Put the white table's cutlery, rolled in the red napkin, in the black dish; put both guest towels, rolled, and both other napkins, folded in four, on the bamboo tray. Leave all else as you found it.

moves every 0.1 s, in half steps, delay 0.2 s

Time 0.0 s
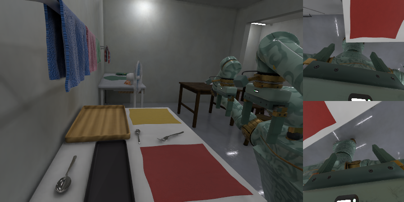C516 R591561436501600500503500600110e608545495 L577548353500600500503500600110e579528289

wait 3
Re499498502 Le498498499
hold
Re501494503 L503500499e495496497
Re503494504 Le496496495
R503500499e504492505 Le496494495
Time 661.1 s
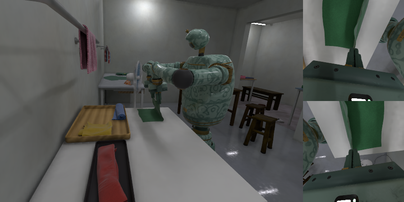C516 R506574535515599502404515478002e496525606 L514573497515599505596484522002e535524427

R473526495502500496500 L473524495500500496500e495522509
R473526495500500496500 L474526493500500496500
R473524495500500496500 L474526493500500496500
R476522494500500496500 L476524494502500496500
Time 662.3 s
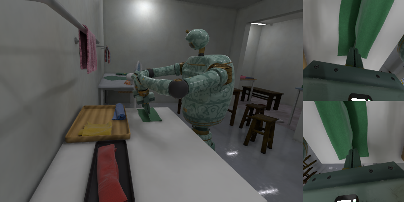C516 R490590531524597504405524478002e496536599 L498589493523597507595476521002e533536434

R488518498 L488518498
R488516498 L488516498500500500500
R490512497 L490512497
R494508499 L494508499
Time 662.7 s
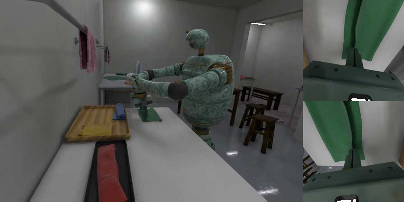C516 R486594530524597504405524478002e496539597 L495593492523597507595476522002e533538436

hold
R500500500 L500500500
hold
hold
R498496499500500500529 L498496499500500500529
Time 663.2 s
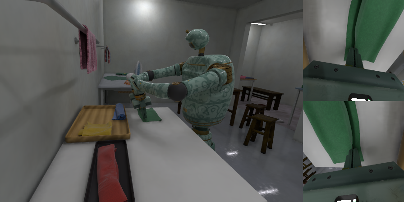C516 R485595530524597504405524478002e497539596 L494595492523597507595476522002e532539436

R496494498499500502500 L496492500501500503500
R496488500499500506500e501500503 L496486500499500506500
R496480500498500508500 L496480498498500508500
R496474500498500508500 L496474500497500510500
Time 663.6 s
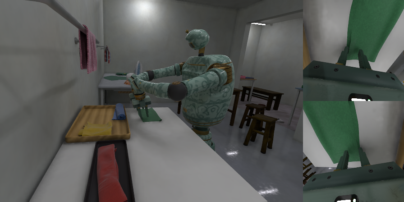C516 R484594530522598503405522478031e497539597 L493593492521598507595478522031e532538436

R496470498497500510500 L496472500497500510500
R498474499498500508500 L496474498498500508500
R498482499499500506500 L498482499500500504500
R500490500 L500490500501500503500
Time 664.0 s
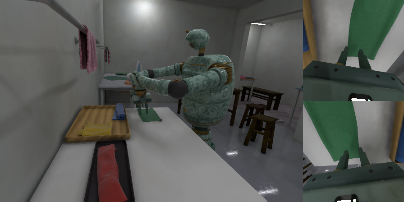C516 R484588529516599501404515478031e496536598 L492588492515599505596485522031e532535434

hold
hold
hold
R501500503499492502500 L504496493499500502500
R504500505499484502500 L506492485500500504500
